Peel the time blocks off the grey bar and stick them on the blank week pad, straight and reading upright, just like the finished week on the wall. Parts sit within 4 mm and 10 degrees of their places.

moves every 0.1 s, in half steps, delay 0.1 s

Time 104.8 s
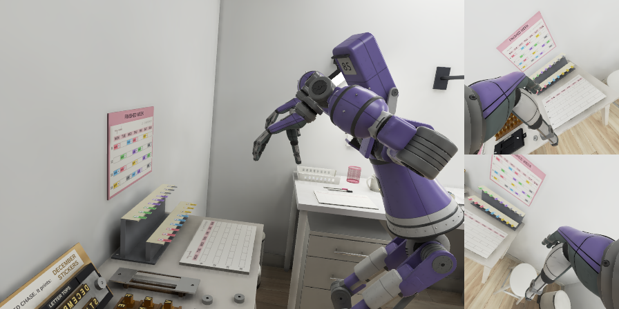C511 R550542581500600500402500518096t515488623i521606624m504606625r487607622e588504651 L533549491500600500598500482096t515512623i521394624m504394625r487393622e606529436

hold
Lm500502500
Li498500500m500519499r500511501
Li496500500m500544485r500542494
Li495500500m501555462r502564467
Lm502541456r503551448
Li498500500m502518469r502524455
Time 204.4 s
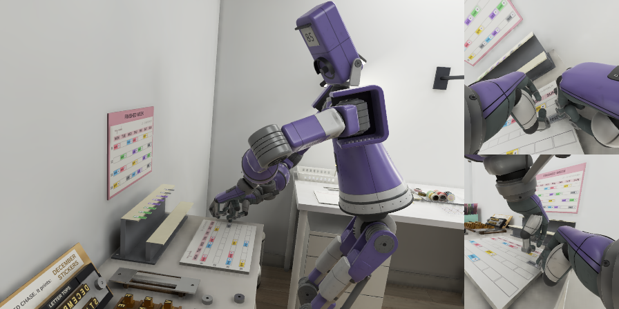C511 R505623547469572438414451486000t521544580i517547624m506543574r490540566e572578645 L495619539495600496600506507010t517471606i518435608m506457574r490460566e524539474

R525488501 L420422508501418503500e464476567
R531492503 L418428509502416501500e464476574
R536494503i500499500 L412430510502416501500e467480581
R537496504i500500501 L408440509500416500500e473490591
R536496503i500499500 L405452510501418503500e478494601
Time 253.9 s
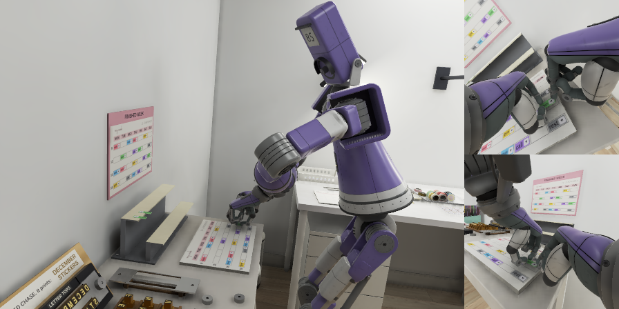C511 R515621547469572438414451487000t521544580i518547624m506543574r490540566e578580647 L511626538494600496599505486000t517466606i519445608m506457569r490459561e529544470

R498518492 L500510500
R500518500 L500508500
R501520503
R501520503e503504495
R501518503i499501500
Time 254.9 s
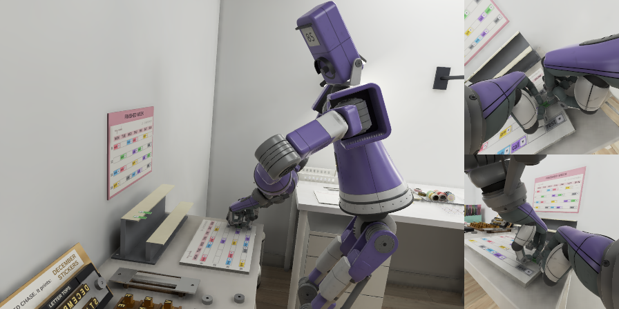C511 R515625546468571437414450487000t521544580i517549625m506543574r490540566e579582645 L511627538494600496599505486000t518465606i519445609m506457569r490459561e529545470

Ri500499500 Lt500503501i499495499m500500502r500501503
Lt500505501i499491499m500499504r500501505
Lt500506502i498490500
Lt500504500i499493500m500500502
Ri500499499 Lt500501499i500498500m500500502
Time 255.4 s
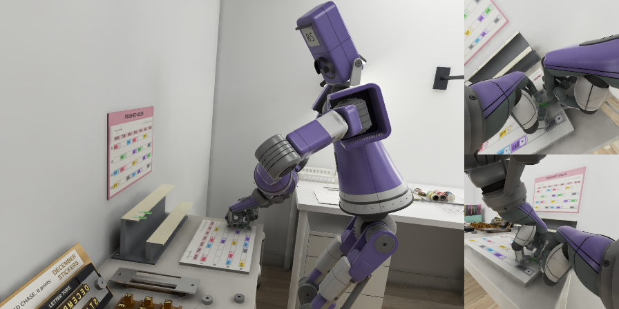C511 R515625546468571437414450487000t521544580i517549625m506543574r490540566e579582645 L511627538494600496599505485010t517471607i518436608m506456572r490460566e529545470

Ri500498499 Lt500500499
Lm500500501
Ri500497499 L503500499
L505496499
Ri500496499 L507490497
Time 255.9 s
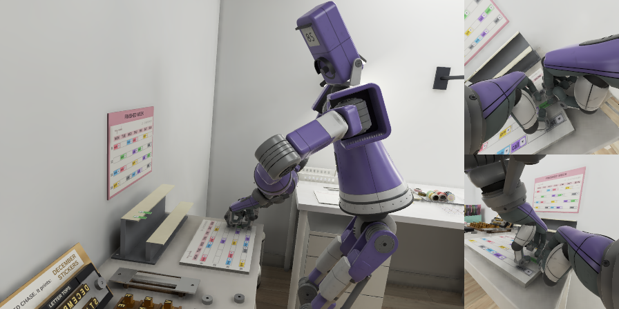C511 R515625546468571437414450487000t521544580i517549625m506543574r490540566e579582645 L512627538494600496599505485010t517471606i518435608m506456574r490460566e529545470

R499512502 L499482495
R498500503 L482478491500494500500
R498488503i500497499 L461476483500484500500e495478492
R499484502 L434464469502468501500e495470492
R498486496i500501500 L417450459502454501500e494464491
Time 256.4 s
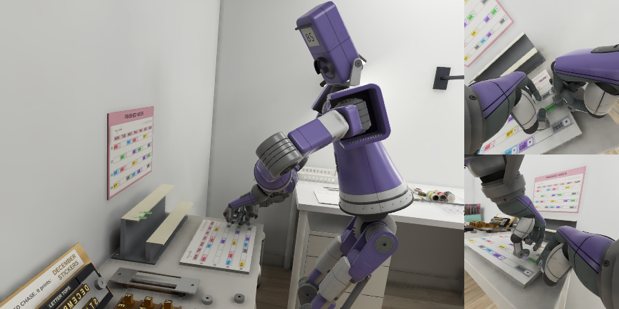C511 R514623546469572438414451487000t521544580i517546624m506543574r490540566e578581646 L507622535494600496600505493010t517471606i518435608m506456574r490460566e529540467

R492490490 L408440451502444501500e492464493
R489492484 L405436445500438500500e491466499
R485492482 L404436439500434500500e491468504
R485492479 L407438437501434503500e489472507
R483496478 L409446433501434503500e486478512
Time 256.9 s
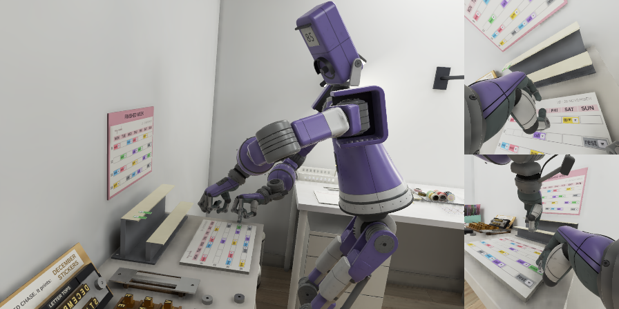C511 R512621543469572438414451487000t521544580i518545624m506543574r490540566e576580644 L486608523496600495592506538010t517471606i518435608m506456574r490460566e528533467

R483496478 L408450428499434502500e483482516
R483496478 L406458424500434500500e481486524
R483496478 L406468420502434501500e479492531
R483496478 L409478419501436503500e475496541
R483498478 L412490421501438503500
